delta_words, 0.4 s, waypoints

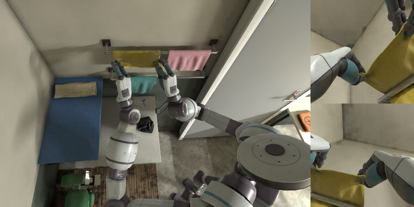R 68 688 600, -48 -16 86, 8 -99 -13, 0, tips 20 46 154, 33 60 154, 6 63 155. L -126 689 583, -42 -14 89, -6 99 13, 0, tips 20 -44 154, 27 -64 155, 6 -61 154. Base. Camera 2227, 7 87 48, 100 -8 0

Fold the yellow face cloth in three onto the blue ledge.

R right 1 up 56 near 21 tipnear 7 ccw 1 tipright 4t505531487i495483492m501490494 L right 2 up 56 near 20 tipnear 7 tipright 3t504470488i502521491m500507496 B500500500
